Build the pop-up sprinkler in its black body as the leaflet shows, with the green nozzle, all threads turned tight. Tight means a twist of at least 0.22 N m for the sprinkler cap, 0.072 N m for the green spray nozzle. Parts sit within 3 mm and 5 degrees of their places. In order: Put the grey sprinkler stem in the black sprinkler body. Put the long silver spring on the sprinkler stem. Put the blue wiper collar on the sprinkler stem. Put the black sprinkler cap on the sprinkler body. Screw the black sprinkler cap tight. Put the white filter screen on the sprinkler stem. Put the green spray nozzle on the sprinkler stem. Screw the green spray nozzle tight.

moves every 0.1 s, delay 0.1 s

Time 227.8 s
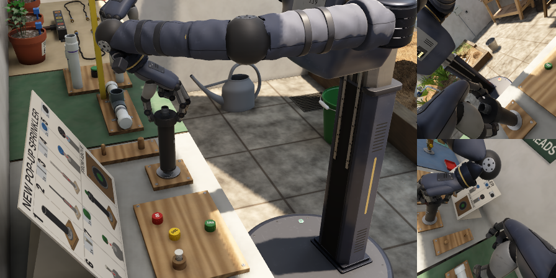C531 R446623572500600500443500418040t515509625i515584625m507544574r490540566l479539559e481573670 L474649524500600501400500496047t516485624i524422625m506423625r490458556l478458551e518591494

hold
hold
hold
hold
hold
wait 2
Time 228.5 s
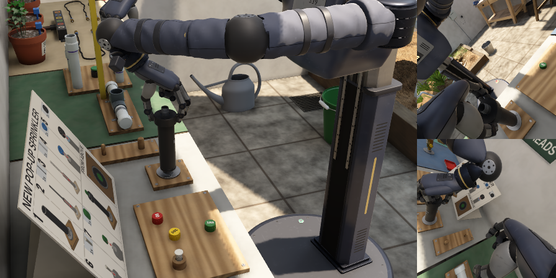C531 R446623572500600500443500418040t515509625i515584625m507544574r490540566l479539559e481573670 L474649524500600500400500498047t515484624i524422625m507423625r490457556l478458551e518591494

Lt500493499i499504499m500504499
L500498500500499501500t500499500i500501500m500501500
L500498500500495501500t500501500i500499500m500499500
L500499500500490500500t500503500i500498500m500498500e501498497
L500500499500479500500t500504500i500496500m500497500
L500500499500468500500t500505500i500495500m500494500r500501502l500501502
L501501499500458500500r500502504e513505471
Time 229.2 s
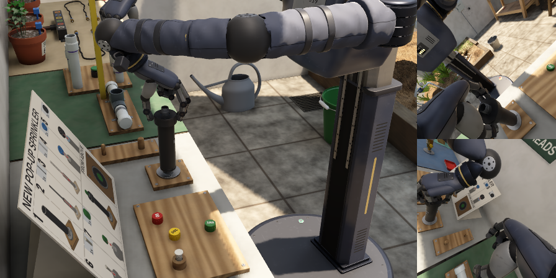C531 R446623573500600500443500418040t515509625i515584625m507544574r490540566l479539559e481573670 L474648524500600500403499475055t514488624i524419625m507419626r490457556l478459551e520591490

L501500499500451500500t501502500m500497500r500501503l500502505
L501499500500448500500i499499500r500501506l500501503e526501458
L501500500501447500500
L500500500501447500500r500500504l501500502e533496458
L500500500501448501500r500500502
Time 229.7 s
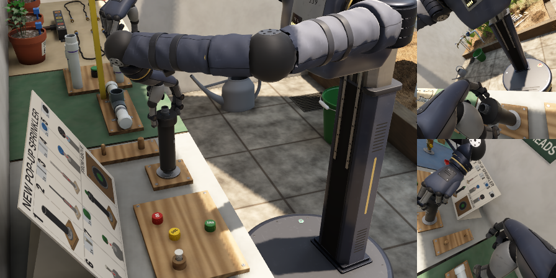C531 R446623572500600500443500418040t515509625i515584625m507544574r490540566l479539559e481573670 L474648523500600499460499408061t515491624i524416625m507415626r490459563l478460556e533592469

L501499500500448501500r500500502e536487466
L501500500500448500500l500500502e533480473
L501499501501453501500
L501500501501460501500e518464492
L501500501500464500500
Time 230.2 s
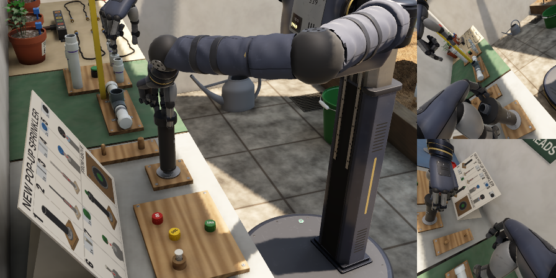C531 R446623572500600500443500418040t515509625i515584625m507544574r490540566l479539559e481574670 L474648523500600500548500412061t515491624i523415625m507415626r490459566l478461559e547580457

L499500500500469500500
L500500501500473500500e498458516
L500500500500475500500
L501499500500475500500e497479512
L501500501500472499500e499507497
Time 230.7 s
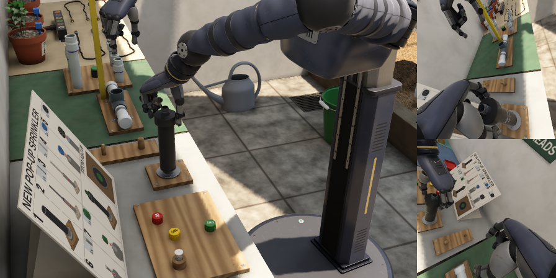C531 R446623572500600500443500418040t515509625i515584625m507544574r490540566l479539559e481573670 L474648523500600499585499448061t515491624i523415625m507415626r490459566l478461559e547561464

L500500500501468500500e498526490
L498500498500466501500e494528493
L499500499500460501500
L499499501500452500500
L500499502500448500500e469499529
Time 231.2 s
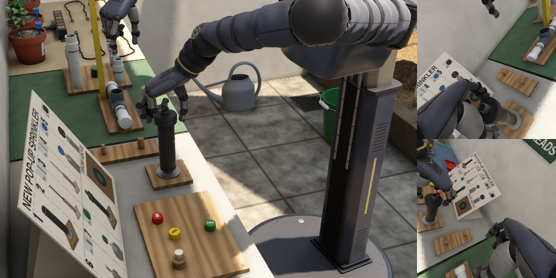C531 R446623572500600500443500418040t515509625i515584625m507544574r490540566l479539559e481574670 L475648523500600501600500510061t515491624i523415625m507415626r490459566l478461559e541571465

L499500501499447500500
L500500500499447500500e468501537
L500501500500447499500
L500500500500448499500e474508536
L501500501500448499500e478505535
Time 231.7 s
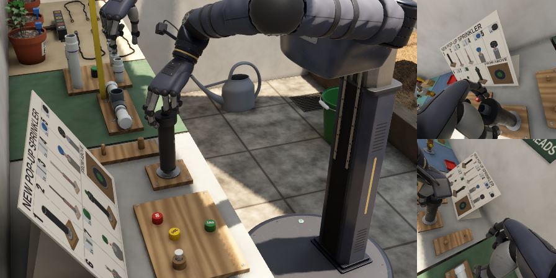C531 R446623572500600500443500418040t515509625i515584625m507544574r490540566l479539559e481573670 L474648523500600501548499587061t515491624i523415625m507415626r490459566l478461559e526573483

L501500501499447500500
L500500500499448500500e484511528
L500500500500456500500
L500500500500466500500e492517511
L501500500500480500500
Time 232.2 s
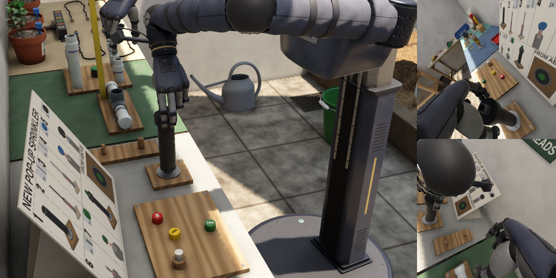C531 R446623572500600500443500418040t515509625i515584625m507544574r490540566l479539559e481573670 L474648524500600500463500593061t515491624i523415625m507415626r490459566l478461559e519579495

hold
L500500500
hold
Lt500497500i500503500m499503500
Lt500494500i500505500m499505500
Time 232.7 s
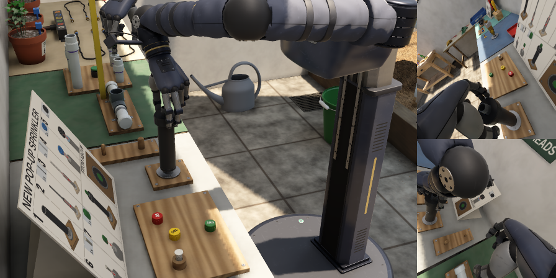C531 R446623572500600500443500418040t515509625i515584625m507544574r490540566l479539559e481573670 L474648524500600500452500588061t515491624i523416625m507415626r490459566l478461559e519580495

Li500505500m500505499
L500500500501501500500t500495500i500505500m500505499
L500500500500503500500t500496500i500505500m500505500
L500500500500512500500t500501500i501500500m500500501e501491500
L500500500500523500500t500496500i500502500m500501500e504483497
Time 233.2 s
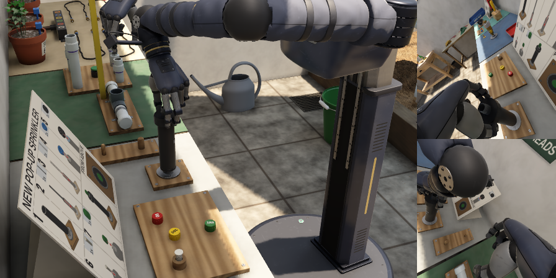C531 R446623572500600500443500418040t515509625i515584625m507544574r490540566l479539559e481573670 L474648523500600500456500590049t515486624i524421625m506421625r490459566l478461559e519579495

L500500500500535500500t500490499i500504500m500504499r500500497l501500498
L501500500500546500500t500487498i499506499m500506498
L501500499500552500500r500500497l501500497
L501499499500554500500t500487498i499508499m500508498r500500497
L500499499500553500500i499507499l500500498
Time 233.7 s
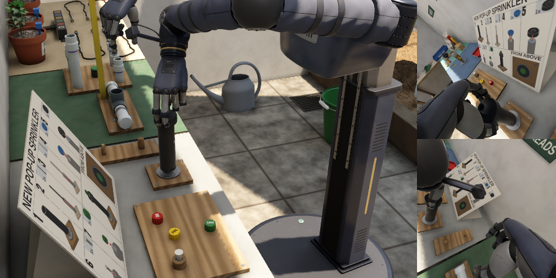C531 R446623572500600500443500418040t515509625i515584625m507544574r490540566l479539559e481573670 L474649524500600500530500595047t516484624i524422625m506422625r490459562l479461556e526571484

L500499499500553500500m500507499r500500497l500500498e527491465
L500499500500554500500l500500498
L500499500501554500500t499487499r500499497l500499498e533497463
L500499499501553500500
L501499499501553500500e530500473
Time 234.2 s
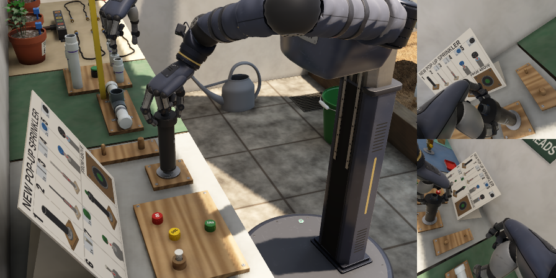C531 R446622572500600500443500418040t515509625i515584625m507544574r490540566l479539559e481573670 L474649524501600500596499527047t516484624i523423625m506422625r490459558l479460553e541569466

L500500499501546501500t499487498r499499498l500499498
L500500499501536501500
L500500499501530500500
L499499499500529500500
L499499499500528500500e502504497
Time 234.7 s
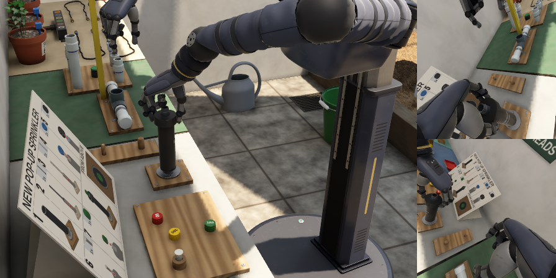C531 R446623572500600500443500418040t515509625i515584625m507544574r490540566l479539559e481573670 L475649524501600500590499456047t515484625i523422625m506422625r490458556l478459551e548568460

L499499499500528500500
L499499500501528500500
L499499500501530500500e497533494
L499499500500535501500
L499499500500540501500
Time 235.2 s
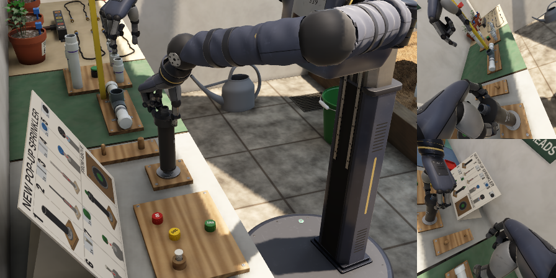C531 R446623572500600500443500418040t515509625i515584625m507544574r490540566l479539559e481573670 L475649523501600500555499416047t516484625i523423625m506422625r490458556l478459551e547582457

L499499500500545500500e477526515
L499499500500551500500t498487498r500499500
L499499500500554500500e465514532
L499499500500554500500
L499499501499555500500e464503543
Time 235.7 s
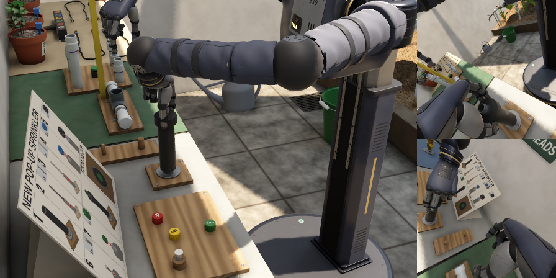C531 R446622572500600500443500418040t515509625i515584625m507544574r490540566l479539559e481573670 L474649523500600500471500404046t518484625i523422625m506422625r490457556l478459551e532592470

L500499501499555500500t492487497m501506498
L500499501499555499500t488487497e471497546
L499500501499555499500
L499500501499548500500
L500500501498538500500e488494525
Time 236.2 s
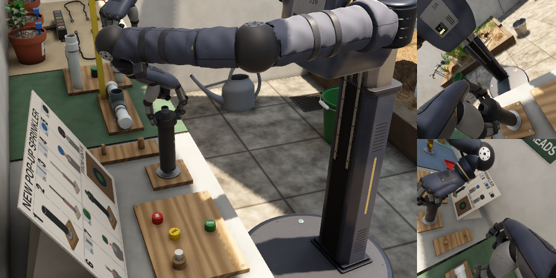C531 R446623572500600500443500418040t515509625i515584625m507544574r490540566l479539559e481573670 L474649524500600502405500470047t517484624i523422625m506423625r490457556l478459551e520592491

L501499498498524500500
Li501509499m501503499
Lt500489499
L501500493
Lt503489499
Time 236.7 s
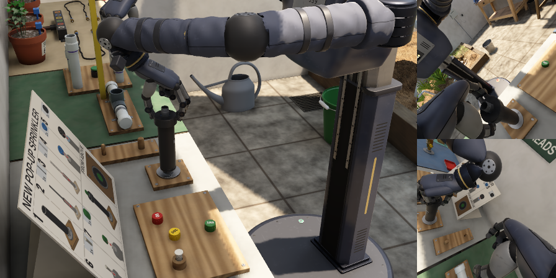C531 R446623573500600500443500418040t515509625i515584625m507544574r490540566l479539559e481573671 L474649525500600501400500497045t510483624i523421625m506424624r490457556l478459551e518590494

L500500496t504489499i500507500
Lt502495500i500503500m500502500
L500500496t499500500i500499500m500499500
L500500496499497500500t500502500i500498500m500498500
L500500497499493500500t501503500i500497500m500497500
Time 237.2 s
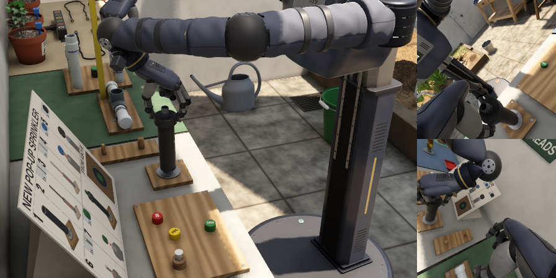C531 R446623573500600500443500418040t515509625i515584625m507544574r490540566l479539559e481573670 L474649524500600501400500497047t508484624i524421625m506423625r490457556l478459551e518590494

L500500498499482500500t501503500i500496500m500496500
L500500499499471500500t503506500i500496500m500495500r500502502l500501502
L500500500500462500500t504505500r500501504l500502505e510503476
L500500500500457500500t504503501r500501503l500501504
L500499499500455500500t503501501m500499501r500501506e520500465
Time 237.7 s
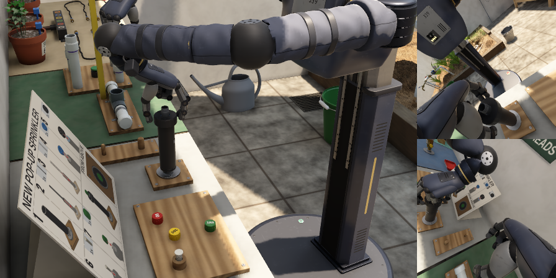C531 R446623572500600500443500418040t515509625i515584625m507544574r490540566l479539559e481573670 L474649524500600500413500452059t512491624i524416625m506417625r490459559l478460554e523592485

L501500499500455500500t502500500m500499501l501500502
L501500500500454500500r500501505e528498461
L501500500501454501500r500500502l500500502
L500499500501459501500t501500500r500500502l500500502
Re500501500 L501499500501467500500r500500501e523493477
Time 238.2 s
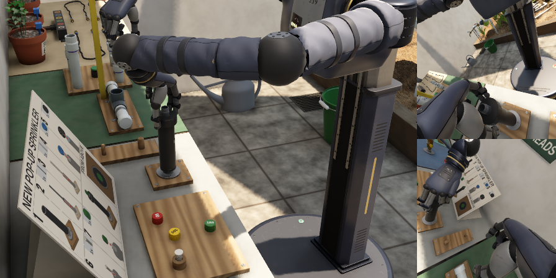C531 R446623572500600500443500418040t515509625i515584625m507544574r490540566l479539559e481573670 L474649523500600500477500403060t514491624i524416625m506416626r490460565l478460557e536591466

L501500500500479500500
L500500501l501500501
hold
hold
hold
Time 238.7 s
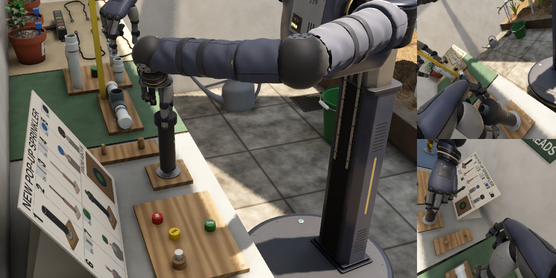C531 R446623572500600500443500418040t515509625i515584625m507544574r490540566l479539559e481574670 L474649524500600500502500400060t515491624i524416625m506416626r490460566l479460559e540589463

hold
hold
L501501500
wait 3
Lt500495500i500505500m500505500
hold
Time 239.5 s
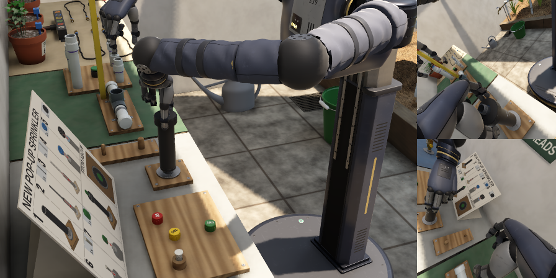C531 R446623572500600500443500418040t515509625i515584625m507544574r490540566l479539559e481574670 L475649524500600500502500400060t515491624i524416625m506416626r490460566l479460559e540590463

L500500500500501500500t500495500i500505500m500505500
L500500500500505500500t500501500i500505500m500505500
L500499500500514500500t500501500i500505500m500505500
L500500500500524500500t500499500i500501500m500501500
L500500500500536500500t500493500i500502500m500502499r500500499l500500499e476505525
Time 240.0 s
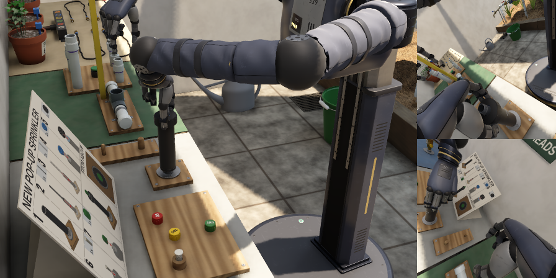C531 R446623572500600500443500418040t515509625i515584625m507544574r490540566l479539559e481574670 L474649524500600500488500401050t515488624i524423626m506423626r490460566l479460559e536591466

L501500499500546500500t501488499i500505499m500505498r500500497l500500497
L500500500500550500500t500487498i499506499m500507498e469500540
L500500501500551500500i499506499r500500497l500500498
L499500501499552500500t492487498i500508499m501508498r500500497l501500498
L500500500499550500500r500500497l501499498e480496537
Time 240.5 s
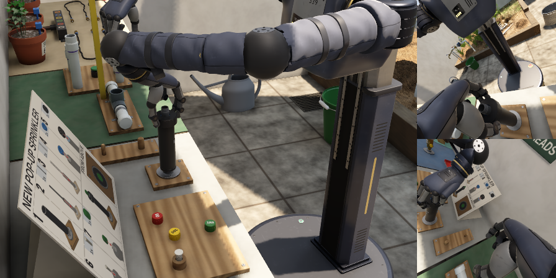C531 R446623572500600500443500418040t515509625i515584625m507544574r490540566l479539559e481574670 L475649523500600500418500443046t520484624i523423625m506423625r490460563l479460556e522592486

L500499500499542500500t491488498r500500497l500499498
L499499501500533500500t487488498m501507499r500500497l500500498
L499500503500520500500i499505500l500500498
L499500503t488488498r500499498l500499498
hold
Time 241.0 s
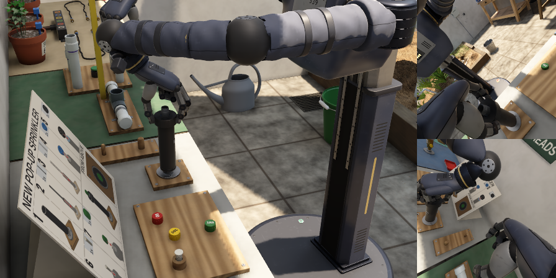C531 R446623572500600500443500418040t515509625i515584625m507544574r490540566l479539559e481574670 L475649523501600500400501497045t520484624i524424626m506424625r490460559l479460553e518591494

L500500502
Lt493491499i500505499m501506499r500499499
Lt498497500i500501500m500502500r499500500
L499498502t501500500i500499500m500499500r500501500
L499493502t500501500i500497500m500498500
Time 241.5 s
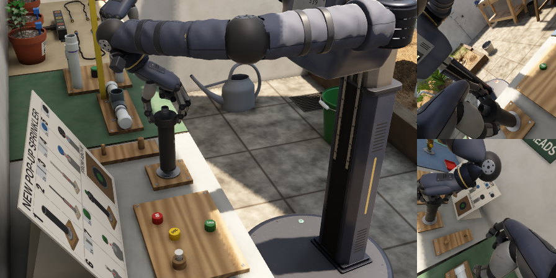C531 R446623572500600500443500418040t515509625i515584625m507544574r490540566l479539559e481574670 L475649523501600500400501497047t520486625i524424626m506423626r490459557l478459552e518591494

L500486500500500501500t499503500i500497500m500496500e500489499
L501476494500496501500t499504500i500496500m500496500e504481493
L502472486500490500500t498509500i500490500m500491500r500500502l501502503e508476488
L504484472500480500500t497507500r500499505e512487476
L506501460500471500500t497504500i500495500r500500505l500501505e517500465
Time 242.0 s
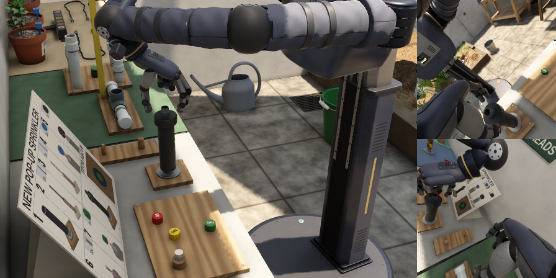C531 R446622573500600500443500418040t515509625i515584625m507544574r490540566l479539559e481573671 L475639520500600500401500488063t518493625i524414626m506415626r490460559l479460553e521583489

L507514453501466500500r500501503l500501504e523510458
L507518451501465500500r500500502l500500504e526512459
L508519451500465500500t499500500r500500502l500500502e529512461
L508518452500465500500e528510465
L508518452500465500500r500500502l500500501e529510468
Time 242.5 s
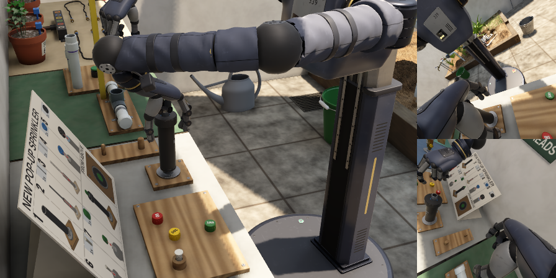C531 R446622572500600500443500418040t515509625i515584625m507544574r490540566l479539559e481573670 L478646495500600500427500432068t516495625i524411626m506412626r491460564l479461559e535588468

L507518451500465500500e532510471
L507518451500465500500e531510473
L507519452500465500500e532509477
L507519452499465501500e531508479
L507518452500465501500
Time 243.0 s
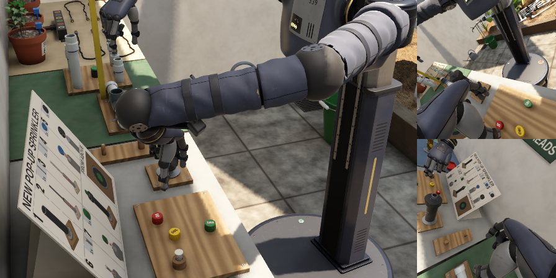C531 R446623572500600500443500418040t515509625i515584625m507544574r490540566l479539559e481573670 L482656469501600500484500401068t515495625i524411626m506412626r491460566l479461560e550594454

L507517453500466500500
L507518455500468500500
L505516462499473500500
L504515471499479500500
L503514484500488501500e508503497
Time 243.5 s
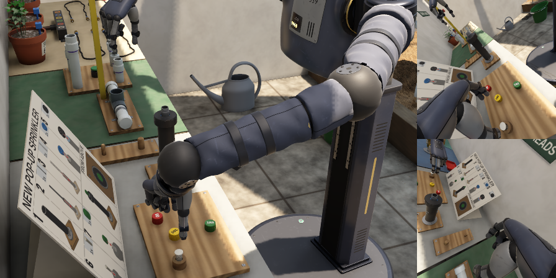C531 R446623572500600500443500418040t515509625i515584625m507544574r490540566l479539559e481573670 L484665446501600500540500408068t515495625i524411626m506412626r491460566l479461560e562599448

L501513494500495501500e501504499
L500508498
hold
hold
hold
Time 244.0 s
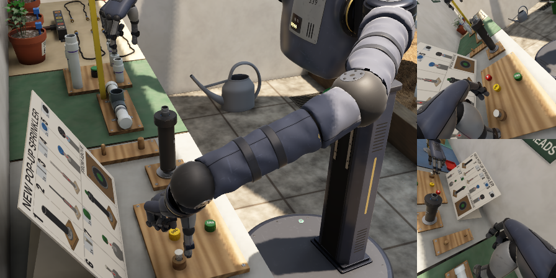C531 R446623572500600500443500418040t515509625i515584625m507544574r490540566l479539559e481574670 L485670443500600500547500412068t515495625i524411626m506412626r491460566l479461560e562600448

hold
Lt500497500i500502500m500504500
L500501500t500496500m500505500
L500503501i500503500m500505500
L500505501t500496500i500503500m500505500
L500506500m500505500
L500507500t500496500i500503500m500506500
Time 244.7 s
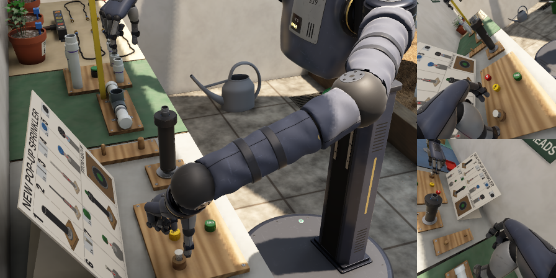C531 R446623572500600500443500418040t515509625i515584625m507544574r490540566l479539559e481574670 L485672443500600500547500412058t515490625i524415626m506419626r491460566l479461560e562601449

L500508500t500496500i500504500m500506500
L500508500t500496500m500506500
L500508500t500496500i500504500m500506500
L500508501t499496500i500505500m500506500
L500508500t499496500i500506500m500506500
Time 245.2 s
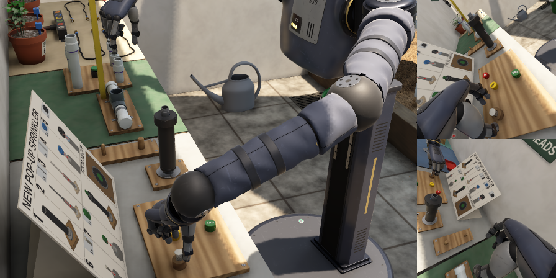C531 R446623572500600500443500418040t515509625i515584625m507544574r490540566l479539559e481574670 L485676443500600500547500412045t515484625i524421626m506429626r491460566l479461560e561604449

L500507500t500495500i500506500m500506500
L500506500t500495500i500507500m500506500
L500505500t500495500i500507500m500506500
L500503500t500495499i500507499m500506499
L500502500t500494499i500507499m500506499
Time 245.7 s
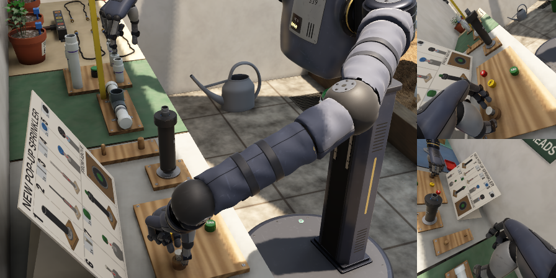C531 R446623572500600500443500418040t515509625i515584625m507544574r490540566l479539559e481574670 L485679443500600500547500412028t515477625i524431626m506438626r491460566l479461560e560605450

Lt500495500i500506500m500506500
Li500504500m500505500
Lt500496500i500505500m500505500
Lt500495500i500505500m500505500
Lt500495500i500505500
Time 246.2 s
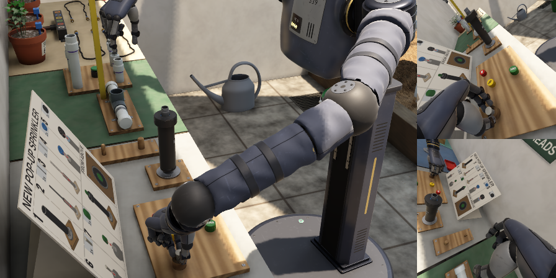C531 R446623572500600500443500418040t515509625i515584625m507544574r490540566l479539559e481574670 L485680443500600500547500412012t515470624i524440625m506447625r491460566l479461560e560606450

Lt500495500i500505500
Lt500499500i500506500
Lt500496499i499502499m500502499
L500499500t500495499m500503499r499499498l500500498
L500494500t501494499i499502499m500504499r500500497
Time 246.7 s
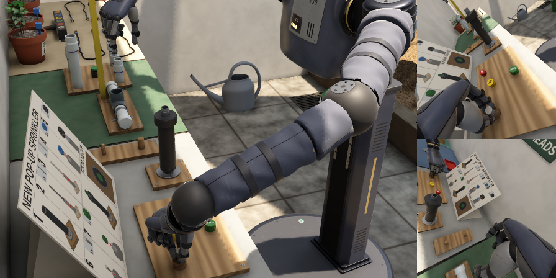C531 R446623572500600500443500418040t515509625i515584625m507544574r490540566l479539559e481574670 L485680443500600500547500412005t515467624i524445626m506450625r491460566l479461560e560606450

L500487500m500503499r500500497l501500497
L500479501i499504499r500500497
L500474503500499500500t500496499r500499498l500499498e507483494
L499467511500495500500m500501500e514476491
L497462523500490500500
